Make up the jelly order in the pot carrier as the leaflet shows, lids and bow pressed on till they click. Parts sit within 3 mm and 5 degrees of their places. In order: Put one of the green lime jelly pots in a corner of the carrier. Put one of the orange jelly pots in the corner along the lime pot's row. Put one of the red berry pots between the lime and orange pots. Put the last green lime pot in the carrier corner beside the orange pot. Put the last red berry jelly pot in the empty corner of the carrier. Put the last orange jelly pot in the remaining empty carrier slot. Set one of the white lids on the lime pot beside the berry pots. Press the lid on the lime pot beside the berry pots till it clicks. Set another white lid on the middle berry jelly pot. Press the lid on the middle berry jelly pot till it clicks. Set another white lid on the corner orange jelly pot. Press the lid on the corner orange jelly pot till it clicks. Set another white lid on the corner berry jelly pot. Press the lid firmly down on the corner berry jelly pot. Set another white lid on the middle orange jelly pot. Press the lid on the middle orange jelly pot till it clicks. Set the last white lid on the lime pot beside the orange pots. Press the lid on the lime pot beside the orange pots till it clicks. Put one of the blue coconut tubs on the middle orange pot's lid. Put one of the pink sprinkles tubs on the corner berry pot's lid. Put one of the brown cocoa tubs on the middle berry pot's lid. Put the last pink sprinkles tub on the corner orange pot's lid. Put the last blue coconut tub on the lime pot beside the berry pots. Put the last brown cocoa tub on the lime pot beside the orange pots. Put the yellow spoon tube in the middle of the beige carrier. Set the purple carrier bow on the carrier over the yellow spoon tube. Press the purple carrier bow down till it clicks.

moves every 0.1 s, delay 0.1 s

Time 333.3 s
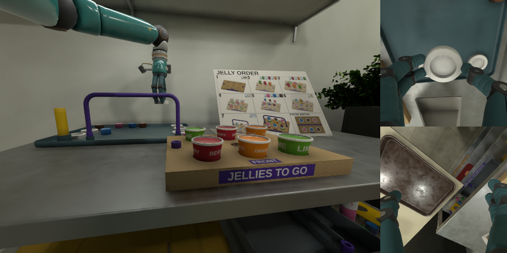C509 R591469247500600501427499568126t500425646i512574647m488574647e608425174 L468491385500600500502500600052t500535645i512466646m488467647e420444330 E543509

L517474460
L519484455
L520493453
L522498452
L523500453
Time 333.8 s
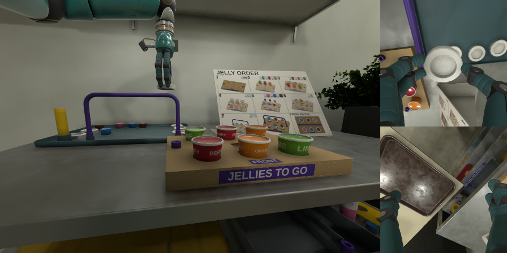C509 R591469247500600501427499568126t500425646i512574647m488574647e608425174 L478481362499600501502499600052t500535645i512466646m488467647e416442327 E543509

L525500453
L527500454e509493502
L531501458
L535505462
L532518471
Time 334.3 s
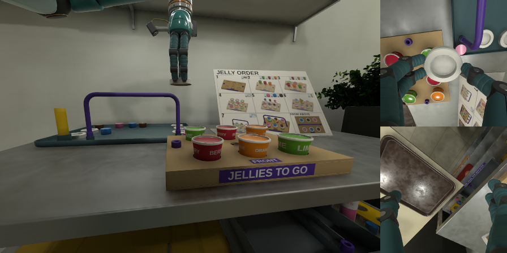C509 R591468247500600501427499568126t500425646i512574647m488574647e608425174 L493481338500600501501499600052t500535645i512466646m488467647e420439328 E543509

L524534481
L514542490499501499500
L505540496
L501528499
L500512500
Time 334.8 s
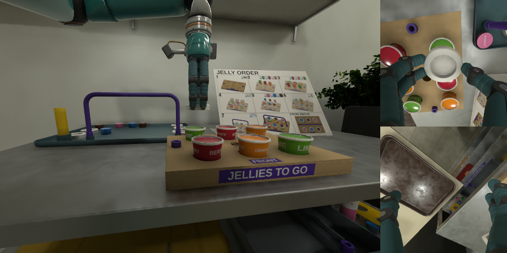C509 R591468247500600501427499568126t500425646i512574647m488574647e608425174 L502498331500600500502500600052t500535645i512466646m488467647e428441331 E543509

hold
hold
L497508499e497498498
L495516498
L496517498
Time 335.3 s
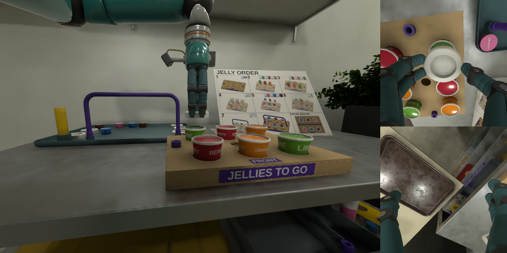C509 R591468247500600501427499568126t500425646i512574647m488574647e608425174 L501502330500600500502500600052t500535645i512466646m488467647e427441331 E543509

L497516499
L499513500
L500510500
L500506500
hold
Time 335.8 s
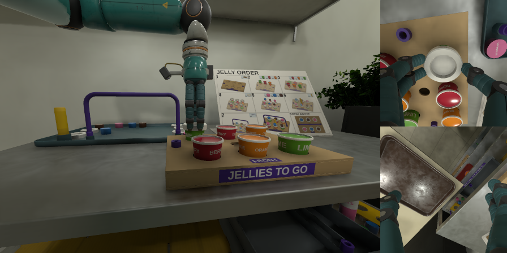C509 R591468247500600501427499568126t500425646i512574647m488574647e608425174 L500509330500600500502500600051t500535645i512466646m488467647e426443332 E543509

hold
Lt500489498i500509499m500508499
Lt500496500i500503500m500503500
Lt500501500i500499500m500499500
Lt500502500i500498500m500498500
Lt500503500i500497500m500497500
Lt500504500i500496500m500496500
Lt500506500i500495500m500493500
Lt500504500m500495500
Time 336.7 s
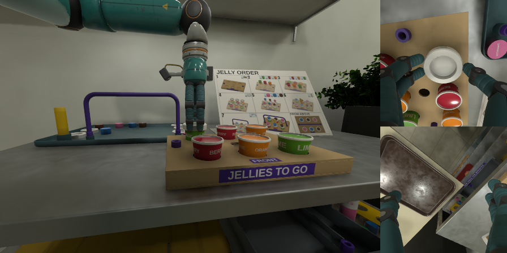C509 R591468247500600501427499568126t500425646i512574647m488574647e608425174 L500510330500600500502500600059t500538645i512462647m488463647e426443332 E543509

hold
hold
L500498500
L500490499496500500500
L500483497492500500500
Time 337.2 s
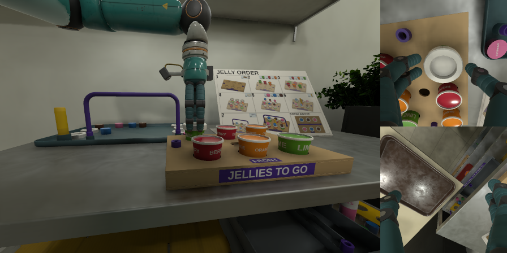C509 R591468247500600501427499568126t500425646i512574647m488574647e608425174 L500509330500600499502501600066t500542645i512459647m488459647e426443332 E543509

L500485489487500500500
L499490482484500501500
L499498480489500501500
L500504482
L500510488
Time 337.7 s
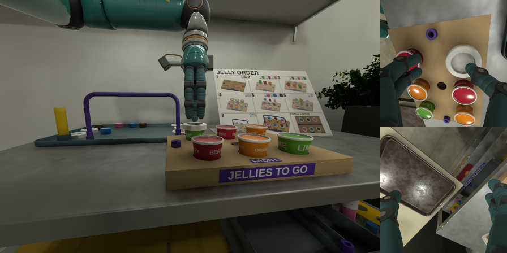C509 R591468247500600501427499568126t500425646i512574647m488574647e608425174 L500504322499598479502521598066t500542645i512459646m488459647e426443331 E543509

L500512494
L500513498
L500515498
L500515498t500501501
hold
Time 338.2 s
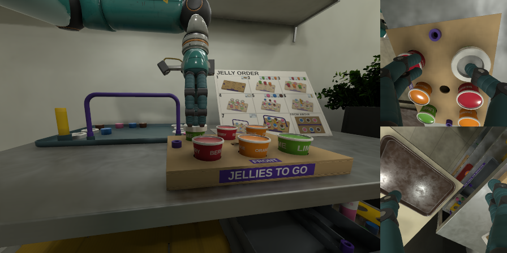C509 R591468247500600501427499568126t500425646i512574647m488574647e608425175 L500507320500598483502517598065t500541644i512459646m488459647e426443332 E543509

L499513498t500502502
Lt500503502
L499511498t500503503
L499500499t500504503
L499488500
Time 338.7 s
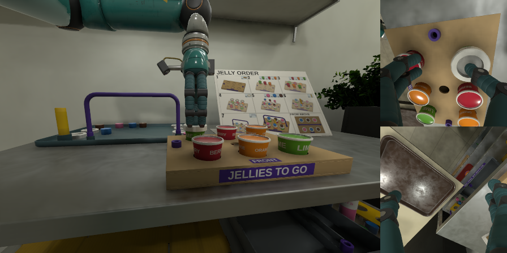C509 R591468247500600501427499568126t500425646i512574647m488574647e608425175 L500506320500599483502517599066t500541645i512459646m488459647e426443332 E543509

L498472501496501500500t500503501
L494459502499502499500t500500499
L485457506501503499500t500498499e487490491
L474460511501503500500t500498499e479492488
L462473515501503500500
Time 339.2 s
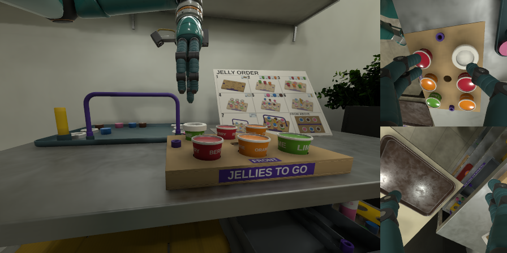C509 R591468247500600501427499568126t500425646i512574647m488574647e608425174 L495489322500598482505518598068t500543646i512459646m488459647e423440329 E543509

L455486519502504500500
L451492520502504500500
L451493520502503500500
L451494520502503501500
L451494520502504501500
